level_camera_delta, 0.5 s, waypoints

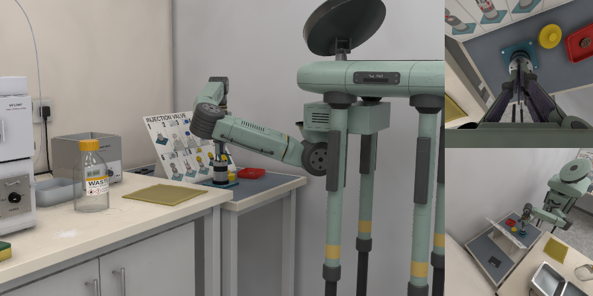R -13 337 1979, 0 100 0, 81 0 59, 3. Base. Camera 477, 0 16 99, 100 0 0

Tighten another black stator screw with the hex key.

R481500497499634501497 B500500500
